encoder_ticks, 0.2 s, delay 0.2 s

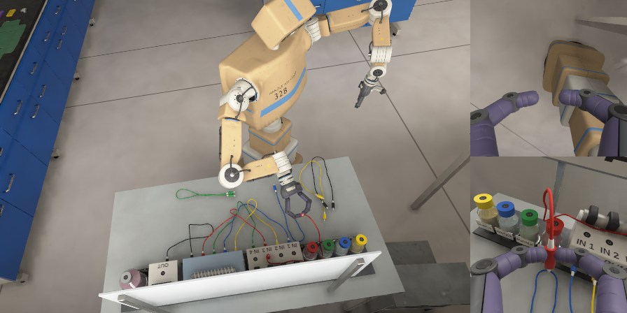R joints 50 54 -71 122 -78 -90 -107, 451 -399 178, 80 -39 -46, -40 -91 9, 6, tips 0 -9 129, 0 13 130. L joints 113 39 -126 111 -65 16 -98, 337 294 172, -13 -3 -99, 24 -97 0, 21, tips 0 19 130, 0 -19 131. Torso joints 570. Base. Camera 607 -859 1312, -41 38 -83, 77 64 -9
2615,2663,1242,3436,1165,1027,826,6,0,-9,129,0,13,130,3331,2494,610,3309,1312,2230,930,21,0,19,130,0,-19,131,570,0,0,2048

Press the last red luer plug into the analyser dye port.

2739,2538,1039,3183,1293,885,928,0,0,9,114,0,-16,107,3331,2494,610,3308,1311,2230,929,22,0,20,130,0,-19,131,569,0,0,2048
